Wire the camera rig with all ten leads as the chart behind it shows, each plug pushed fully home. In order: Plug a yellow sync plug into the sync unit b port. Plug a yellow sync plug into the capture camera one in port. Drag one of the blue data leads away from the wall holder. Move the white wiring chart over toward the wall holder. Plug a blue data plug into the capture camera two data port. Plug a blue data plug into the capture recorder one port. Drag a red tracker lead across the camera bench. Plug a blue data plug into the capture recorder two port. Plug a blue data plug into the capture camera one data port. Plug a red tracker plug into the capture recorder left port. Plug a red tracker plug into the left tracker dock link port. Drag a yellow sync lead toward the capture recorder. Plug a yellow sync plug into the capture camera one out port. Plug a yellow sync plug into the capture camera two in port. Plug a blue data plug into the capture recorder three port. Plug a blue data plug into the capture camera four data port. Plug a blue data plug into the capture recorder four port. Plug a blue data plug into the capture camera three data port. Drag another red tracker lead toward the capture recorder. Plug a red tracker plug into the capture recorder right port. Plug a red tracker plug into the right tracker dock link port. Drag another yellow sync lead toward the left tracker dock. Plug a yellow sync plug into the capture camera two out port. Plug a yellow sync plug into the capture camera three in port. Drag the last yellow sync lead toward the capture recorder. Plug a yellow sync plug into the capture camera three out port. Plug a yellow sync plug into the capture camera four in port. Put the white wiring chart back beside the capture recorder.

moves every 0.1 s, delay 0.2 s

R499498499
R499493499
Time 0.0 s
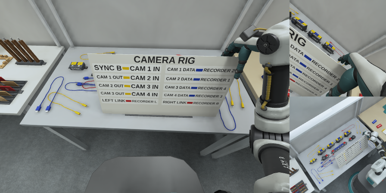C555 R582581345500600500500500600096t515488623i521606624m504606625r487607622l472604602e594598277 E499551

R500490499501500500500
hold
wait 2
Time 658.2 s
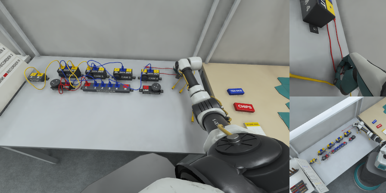C553 R567655420530593522442500581000t517540607i520552608m506543568r490540561l479540555e563604311 E471550

R499486498t501506497i501495498m500500497r500501497l500501498
R500490498l500501498
R500494499i500495497m500501498
Rr499501499l500501499
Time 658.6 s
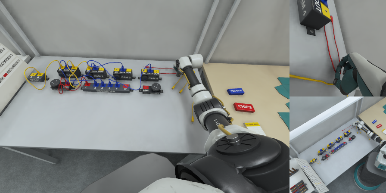C553 R567651420531593522442500581000t518540607i520552608m506544565r490541558l479540552e565604311 E471550

Rr499502499
hold
hold
hold
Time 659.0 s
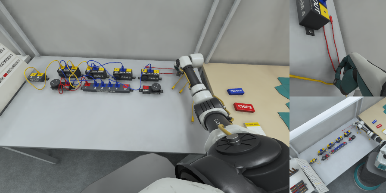C553 R567650420530593522442500581000t517540607i519552608m506544564r490542556l478541551e565604311 E471550

R500497498
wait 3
R500484499498500502500t501507496i501494497
R499470499497499505500t502509494i502492495
R495456500496499508500t502510494
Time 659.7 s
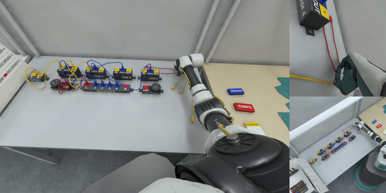C553 R567649419530593521442500581000t517540607i519552608m506544564r490542556l478541551e565603311 E471550

R490455500495498509500
R484450501496497511500m500501499
R480448502497495512500r500501499
R479447502499494512500
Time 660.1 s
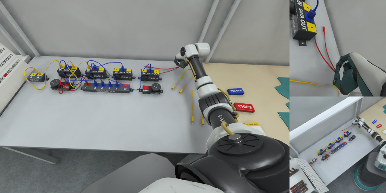C553 R563633420518597517440498580000t519540607i522552609m506545563r490543556l478541551e568597315 E471550

R479447502501494511500
R479448502502493510500
R479447502503493510500
R481447502505492509500
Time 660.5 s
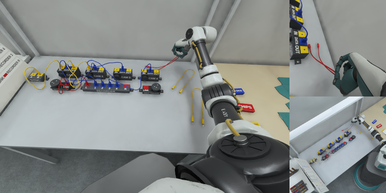C553 R555614422503598518434488575000t519540607i522552609m506545563r490543556l478541551e569590319 E471550

R484447501507492508500
R485446501508492507500
R486446500509492506500
R486444498510491505500
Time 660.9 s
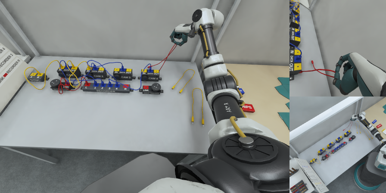C553 R548594423490596525429475566000t519540607i522552609m506545563r490543556l478541551e569583323 E471550

R490445493511491503500
R502448485510490499500
R516455476508490494500
R526464468505490489500
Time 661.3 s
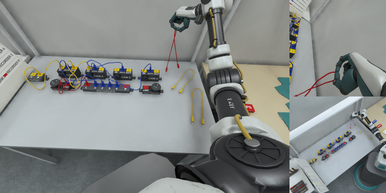C553 R544574422483592536423465553000t519540607i522552609m506545563r490543556l478541551e571577324 E471550

R529474463502490486500
R527483460499489484500t500511493i499491494
R524489459497489483500t500513492i499489493
R519494462496490484500t501515491i501487491
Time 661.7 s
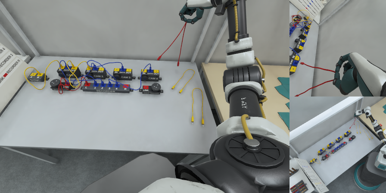C553 R555563409494592538411477540000t518540607i521552608m506545563r490543556l478541551e583571320 E471550

R516496468496492486500t503516489i503486490
R512496475496494490500t503518488i503484488
R509496481497496493500t504519487
R505496488498498496500t503515491i503487491l500501499
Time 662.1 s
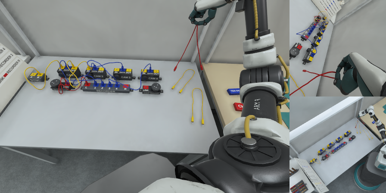C553 R562562397507594534405496531000t517540607i519552609m506545563r490543556l478541551e590567315 E471550

Rt502510494i502491494m500500499
R500498498
Rt502510494
Rm500500501
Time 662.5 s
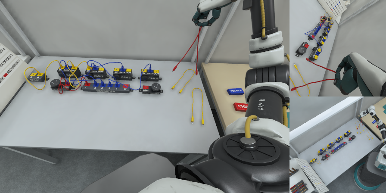C553 R563561394510594533404500529000t517540608i519552609m506545562r490543556l478542550e592566314 E471550

hold
hold
hold
hold
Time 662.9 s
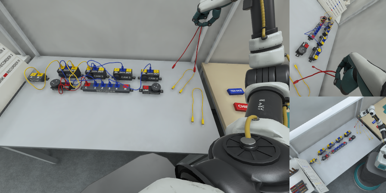C553 R564561394510594532404500529000t517540608i519552609m506545563r490543556l478542550e592565314 E471550

Ri502491494
hold
hold
hold
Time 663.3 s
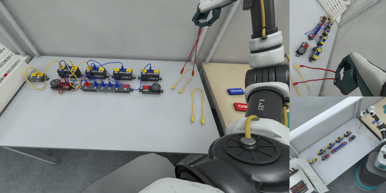C553 R564561394510594532404500529000t517540608i519552609m506545563r490543556l478542550e592565314 E471550

hold
hold
hold
hold
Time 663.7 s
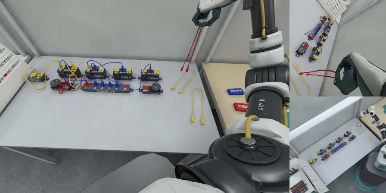C553 R564561394510594532404500529000t517540608i519552609m506545563r490543556l478542550e592565314 E471550

hold
hold
hold
hold
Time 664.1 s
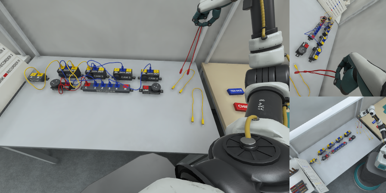C553 R564561394510594532404500529000t517540608i519552609m506545563r490543556l478542550e592566314 E471550

hold
hold
hold
hold
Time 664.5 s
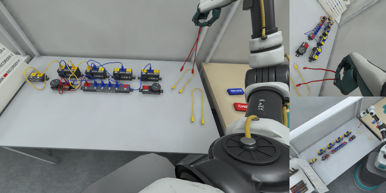C553 R564561394510594532404500529000t517540608i519552609m506545563r490543556l478542550e592566314 E471550

hold
hold
hold
hold
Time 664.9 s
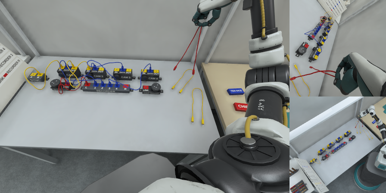C553 R564561394510594532404500529000t517540608i519552609m506545563r490543556l478542550e592566314 E471550

hold
hold
hold
hold
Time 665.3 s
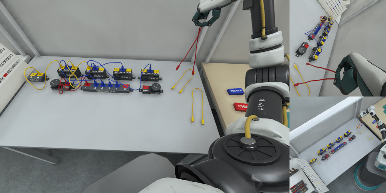C553 R564561394510594532404500529000t517540608i519552609m506545563r490543556l478542550e592565314 E471550

hold
hold
hold
hold
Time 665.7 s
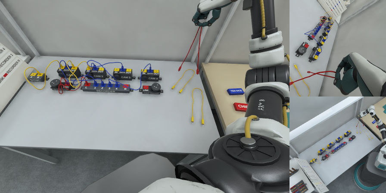C553 R564561394510594532404500529000t517540608i519552609m506545563r490543556l478542550e592565314 E471550

hold
hold
hold
hold
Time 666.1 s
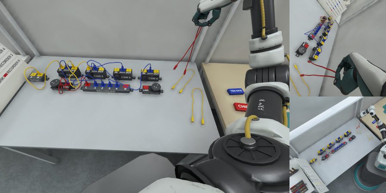C553 R564561394510594532404500529000t517540608i519552609m506545563r490543556l478542550e592565314 E471550

B501504497
B503515491
B506528482
B510541474
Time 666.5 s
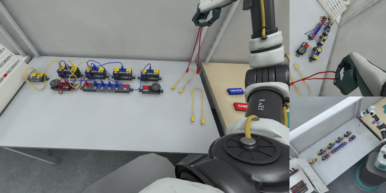C553 R563562394509594532404499529000t517540608i519552609m506545563r490543556l478542550e590565313 E471550

R493495496501500499500 B513552468
B515560463
B516563460
B516564459
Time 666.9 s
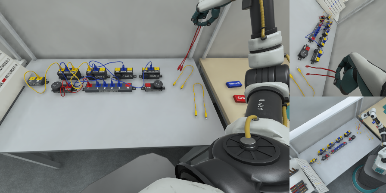C553 R562561394510594533404500529000t517540608i519552609m506545563r490543556l478542550e591566314 E471550

B515561461
B514555465
R503500501 B512549468
B509538476
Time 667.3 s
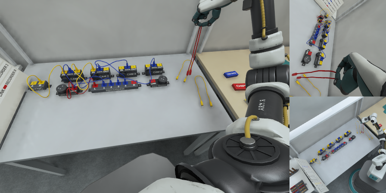C553 R564561394510594533404500529000t517540608i519552609m506545563r490543556l478542550e593565314 E471550

B506525484
B503511493
hold
hold
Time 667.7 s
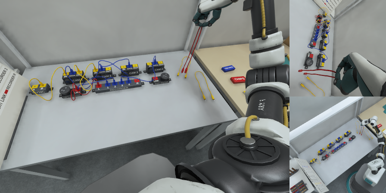C553 R565561395510594533404500529000t517540608i519552609m506545563r490543556l478542550e594565315 E471550

hold
hold
hold
hold
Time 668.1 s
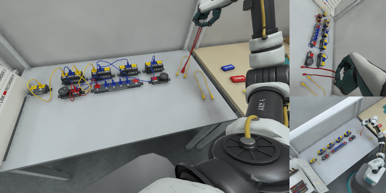C553 R563562394510594533404500529000t517540608i519552609m506545563r490543556l478542550e591566314 E471550

hold
hold
hold
hold
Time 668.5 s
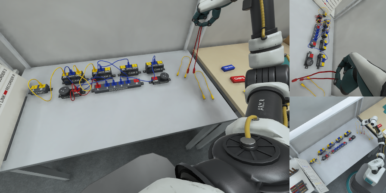C553 R564561394510594533404500529000t517540608i519552609m506545563r490543556l478542550e592566314 E471550

hold
hold
hold
hold
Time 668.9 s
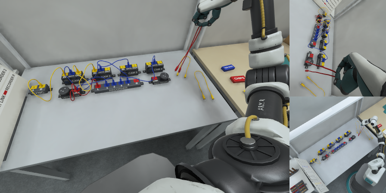C553 R564561394510594533404500529000t517540608i519552609m506545563r490543556l478542550e592566314 E471550

hold
hold
hold
hold
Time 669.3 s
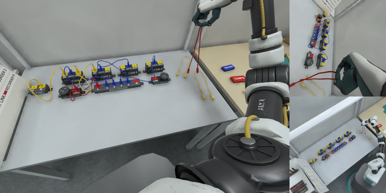C553 R564561394510594533404500529000t517540608i519552609m506545563r490543556l478542550e592566314 E471550

hold
hold
hold
hold
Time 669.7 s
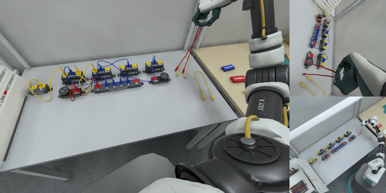C553 R564561394510594533404500529000t517540608i519552609m506545563r490543556l478542550e592566314 E471550

hold
hold
hold
hold
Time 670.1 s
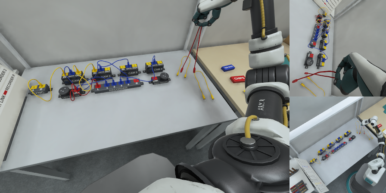C553 R564561394510594533404500529000t517540608i519552609m506545563r490543556l478542550e592566314 E471550

hold
hold
hold
hold
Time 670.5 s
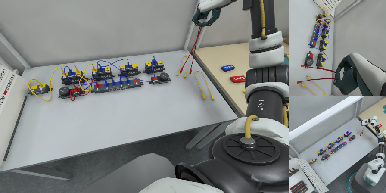C553 R564561394510594533404500529000t517540608i519552609m506545563r490543556l478542550e592566314 E471550

hold
hold
hold
hold
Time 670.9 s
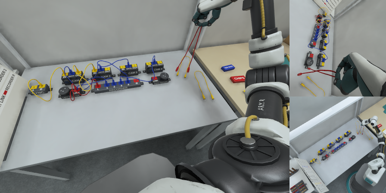C553 R564561394510594533404500529000t517540608i519552609m506545563r490543556l478542550e592566314 E471550

hold
hold
hold
hold
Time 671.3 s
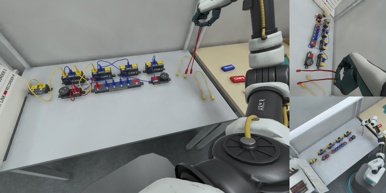C553 R564561394510594533404500529000t517540608i519552609m506545563r490543556l478542550e592566314 E471550

hold
hold
hold
hold
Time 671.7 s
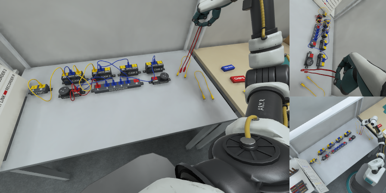C553 R564561394510594533404500529000t517540608i519552609m506545563r490543556l478542550e592566314 E471550

hold
hold
hold
hold
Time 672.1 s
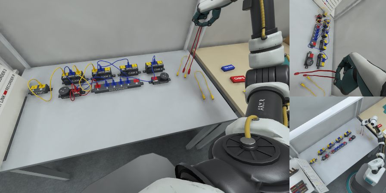C553 R564561394510594533404500529000t517540608i519552609m506545563r490543556l478542550e592566314 E471550

hold
hold
hold
hold
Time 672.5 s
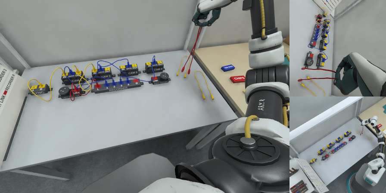C553 R564561394510594533404500529000t517540608i519552609m506545563r490543556l478542550e592566314 E471550

R500496492500499496500
R500494484499498492500
R498497475499498485500
R496505471498498481500i502490494
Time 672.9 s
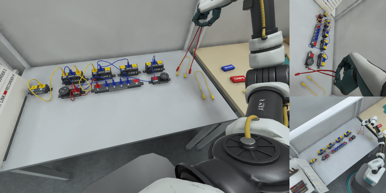C553 R564561392514593533404504528000t517540608i519552609m506545563r490543556l478542550e592565314 E471550

R491520474498497479500t502512492i502489492
R488532480498496479500t503514491i503487491
R485540483499493479500t503516490i503486490
R484540482500490480500t503517488i503484488
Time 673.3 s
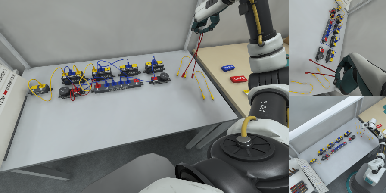C553 R562567383536588532407529524000t517540608i519552609m506545563r490543556l478542550e594568312 E471550

R479535479501485484500t503516489i503485489
R474529477501481488500t502512493i502489493m500500499
R468525477501478493500t502511494i502490494
R465525479499478497500t501510494i501491494
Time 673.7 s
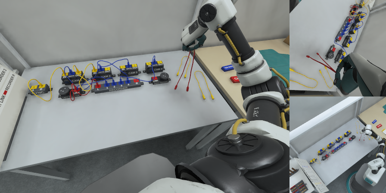C553 R555581376549578540414550508000t517540608i520552609m506545563r490543556l478542550e594575309 E471550

R465524482498480501500t502511493i502490493
R466524483496482503500t501510494i501491494
R468526484495484504500m500500501
R469529485493486505500
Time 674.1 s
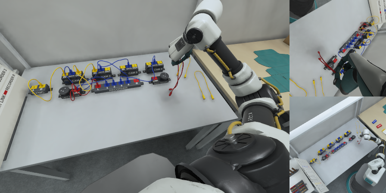C553 R542591370537578551416551484000t517540608i519552609m506545562r490543556l478542550e592583307 E471550

R471531486492489506500
R472531487492491507500
R474531488492493508500
R475532488492494508500
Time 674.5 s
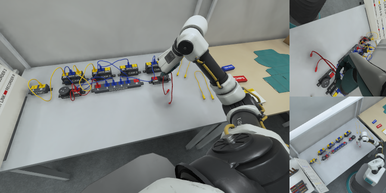C553 R531604364523585548416542466000t517540608i519552609m506545563r490543556l478542550e585594306 E471550

R474533488492494509500
R473535488492494509500
R475535489492495509500
R478536489492496508500
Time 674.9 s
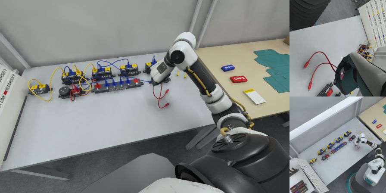C553 R520617360509591540415528455000t517540608i519552609m506545563r490543556l478542550e578604302 E471550

R479537489492497508500
R479538489493498508500
R480537490494498507500
R481537490495499507500
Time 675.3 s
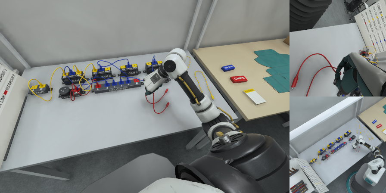C553 R512632356498595530415514449000t517540608i519552609m506545563r490543556l478542550e571613296 E471550

R483535491496499506500
R485532492497499505500
R488527494498499504500
R491523495498500502500
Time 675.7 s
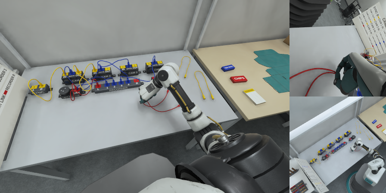C553 R505646353489596524415504447000t517540608i519552609m506545563r490543556l478542550e564620290 E471550

R495518497499501501500
R496513497499501501500
R498507499
hold
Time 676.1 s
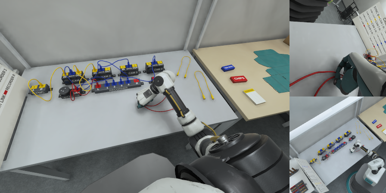C553 R502654352487597522415501448000t517540608i519552609m506545563r490543556l478542550e560623287 E471550

hold
hold
hold
hold
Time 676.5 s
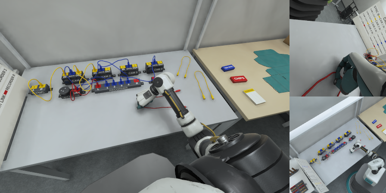C553 R502655352486597522415500448000t517540608i519552609m506545563r490543556l478542550e560623287 E471550

hold
R499499500
hold
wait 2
Rt501508495i501493495m500499501r500500501l501499501
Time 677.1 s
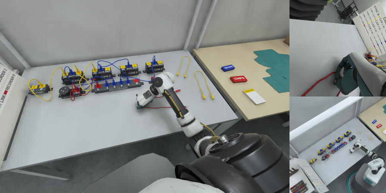C553 R502655352486597522415500448000t517540608i519552609m506545563r490543556l478542550e559623287 E471550

Rt501501497i500500497m500499505r500498504l501498503
Rt501493499i499508498m500498506r500498507l501499505
Rt501490501i499510500m500499509r500498508l500498505
Rt500491501i499509501l500499503
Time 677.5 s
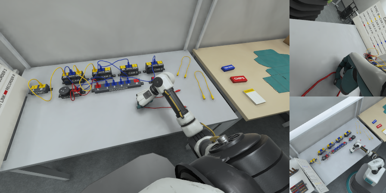C553 R502655352487597522415500448000t517540606i519553607m506544566r490542558l478541553e559623287 E471550

Rt500496500m500500505r500499503
Rt500499499r500500502l500500502
hold
R500498499
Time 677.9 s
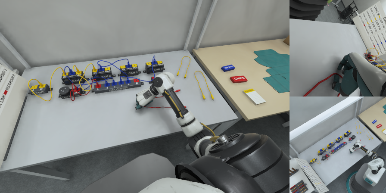C553 R502655352487597522415500448008t518531607i518564608m506543574r490540566l478540558e559623287 E471550

R500497499l501500501
R500493499
R499486499
R499477499l500499501
R499469499
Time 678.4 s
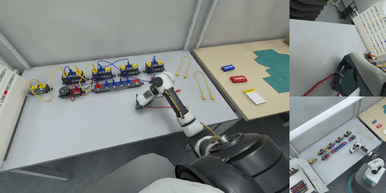C553 R502654352487597522415500448008t518531606i518564608m506543575r490540566l479540559e560623287 E471550

R500472499
R500483499
R500494499
hold
